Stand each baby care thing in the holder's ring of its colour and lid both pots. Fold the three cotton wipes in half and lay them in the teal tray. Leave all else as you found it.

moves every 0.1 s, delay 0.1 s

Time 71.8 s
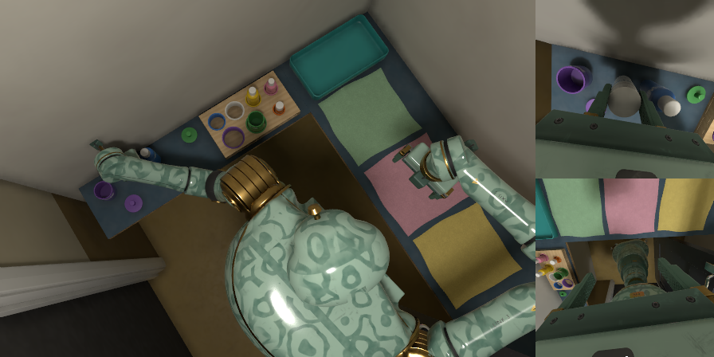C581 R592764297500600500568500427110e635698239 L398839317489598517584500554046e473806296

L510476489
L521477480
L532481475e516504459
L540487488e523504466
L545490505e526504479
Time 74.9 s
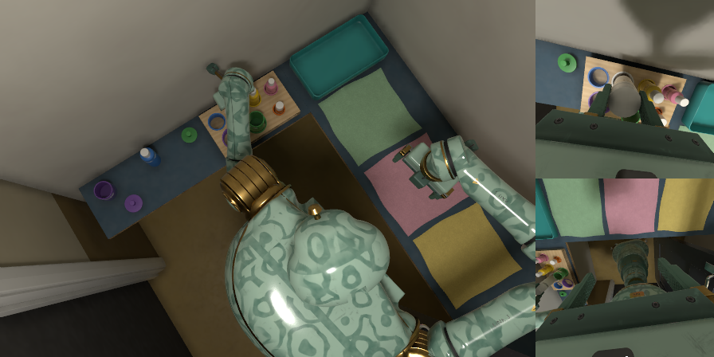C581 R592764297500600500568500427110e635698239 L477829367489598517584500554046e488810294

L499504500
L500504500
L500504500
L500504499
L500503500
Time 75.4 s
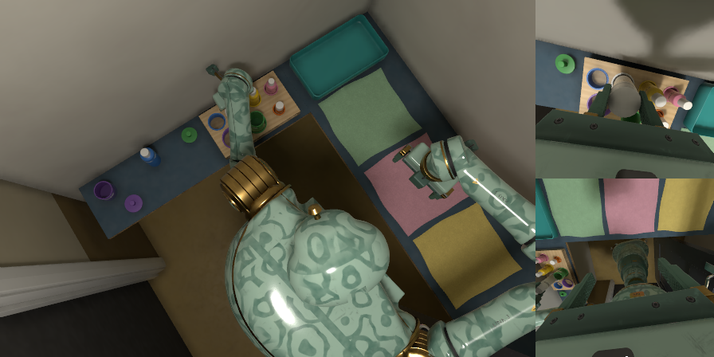C581 R592764297500600500568500427110e635698239 L477832367489598517584500554046e491810293

L500504500
L500504500
L500504499
L500504499
L500504500
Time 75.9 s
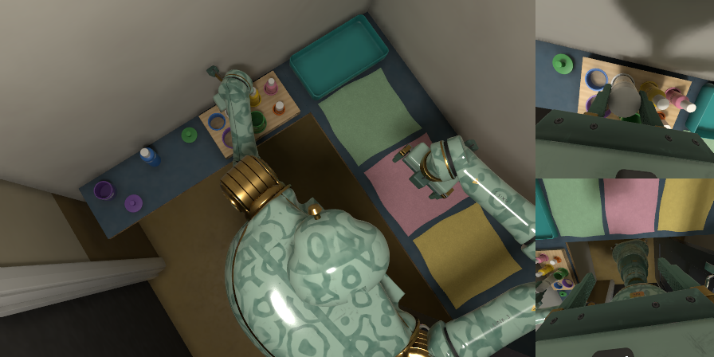C581 R592764297500600500568500427110e635698239 L477835367489598517584500554046e494810292

L500504500
L499504499
L500504499
L500503500
L500503500
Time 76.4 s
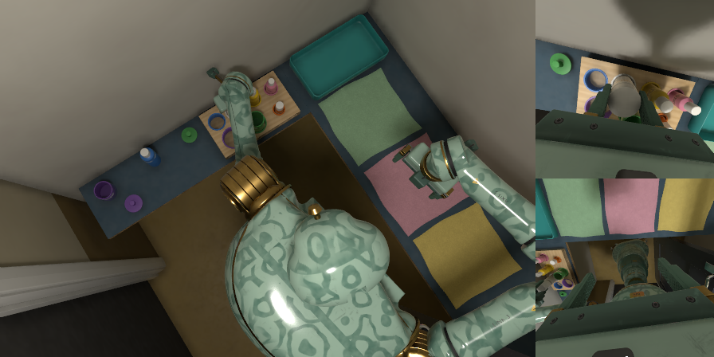C581 R592764297500600500568500427110e635698239 L477837367489598517584500554046e496810292

L500504500
L500504500
L500504500
L500505499
L500499500
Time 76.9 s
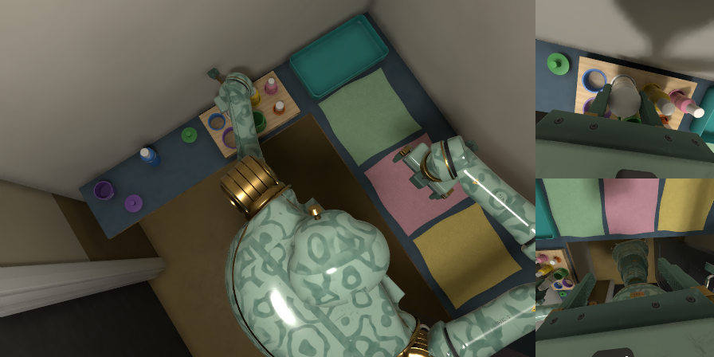C581 R593764296500600500568500427110e635698239 L477839367488598517584500554046e498810291

hold
L499500500
hold
hold
hold
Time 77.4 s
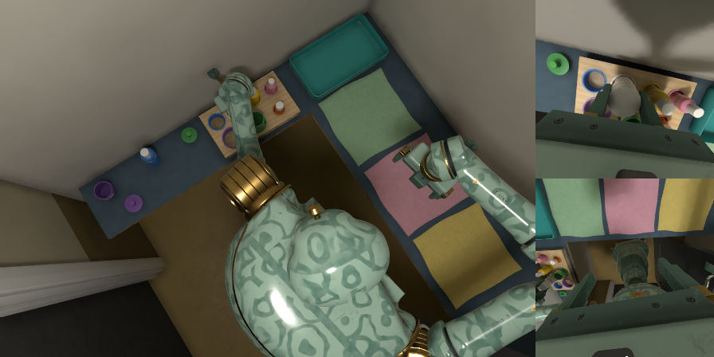C581 R592764297500600500568500427110e635698239 L477839367489598517584500554046e498810291

L500500500500500500514
hold
hold
hold
hold
hold
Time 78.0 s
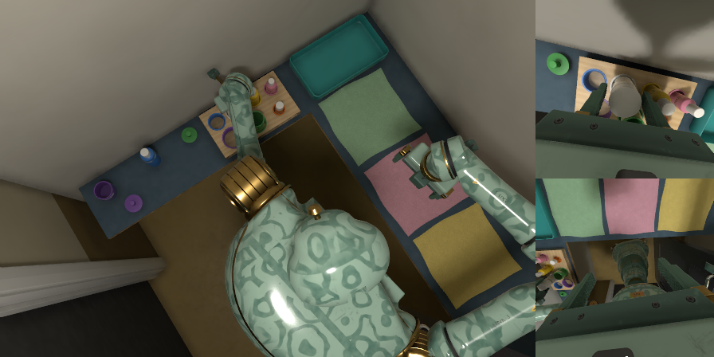C581 R592764297500600500568500427110e635698239 L477839367489598517584500554060e498810291

L500494499
L500488499
L500481500
L497475499e473499507
L488475493e463498502
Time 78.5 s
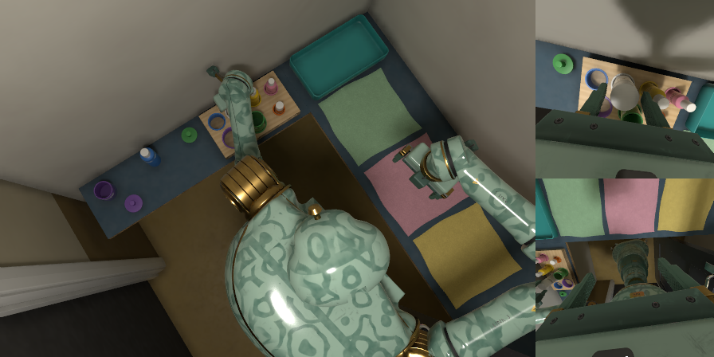C581 R592764297500600500568500427110e635698239 L477831367489598518584500554060e491810293

L476480486500500499496e462496494
L467489480
L461497477
L460500476
L460500476499500501495e489498482
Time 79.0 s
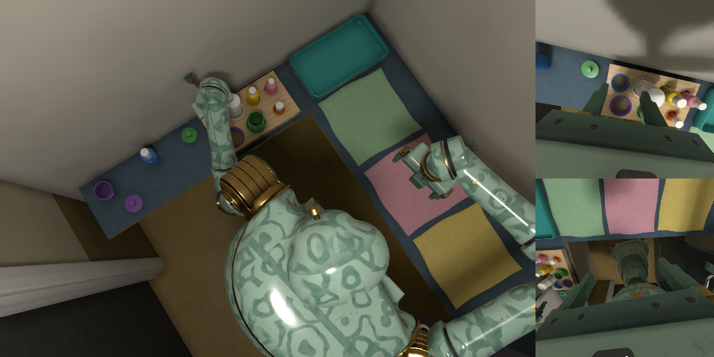C581 R592764297500600500568500427110e635698239 L459826356490598518584499554056e480809286

L460501476e488497483
L460501476e490497485
L460500476500500500500e492497487
L459500476500500500496e491497489
L461501476e491497491
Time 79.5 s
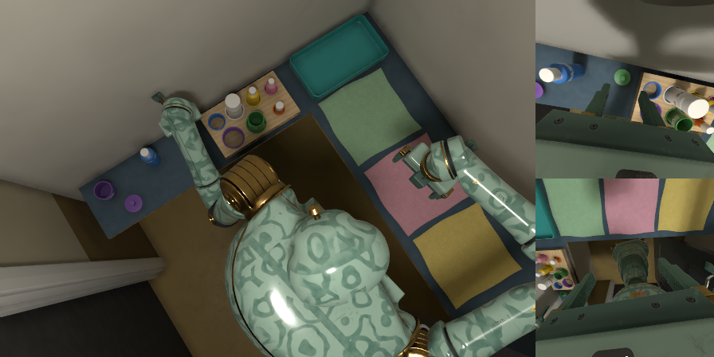C581 R592764297500600500568500427110e635698239 L438826343490598518584499554047e474807279

L460501476e490497492
L461503476e491496494
L461504476e491496495
L466504479e493497497
L473504483e494498499
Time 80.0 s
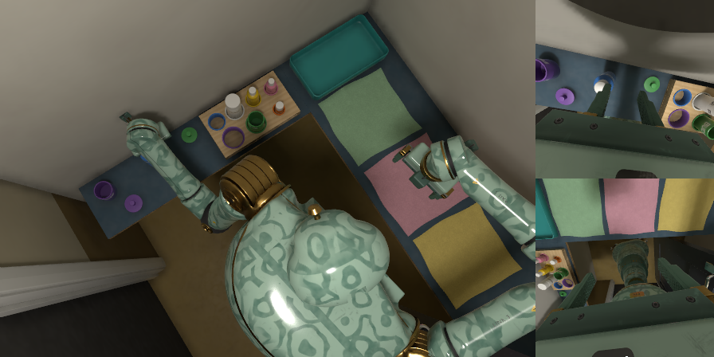C581 R592764297500600500568500427110e635698239 L417828331490598518584499554047e469805276

L482503488e497499501
L489502493e500501503
L495501496
hold
hold
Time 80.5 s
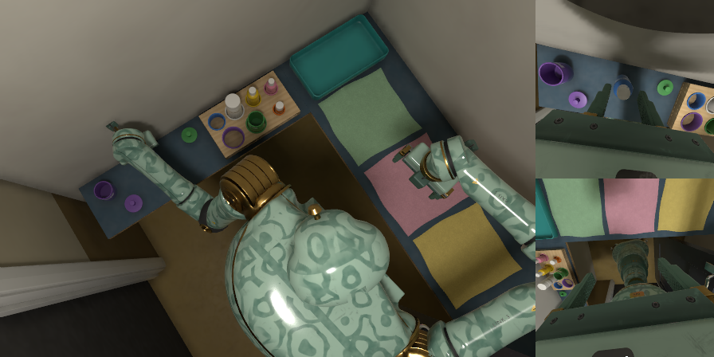C581 R592764297500600500568500427110e635698239 L411829327489598518584500554047e469805276

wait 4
L500500501
hold
L500500500
hold
hold
L501503499
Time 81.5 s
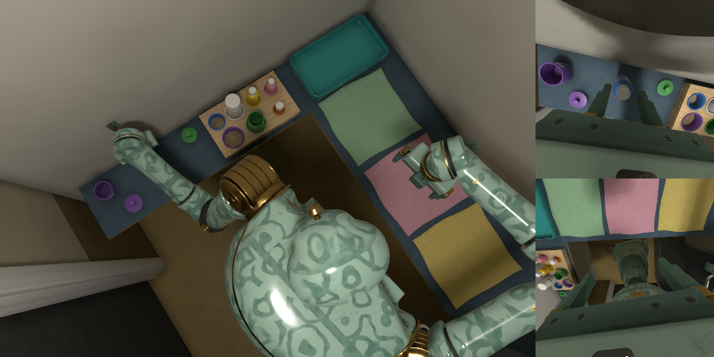C581 R592764297500600500568500427110e635698239 L412829327489598518584500554047e469805276

L501507498
L501512498e514505509
L501516499e518507515
L501514500
L500510500
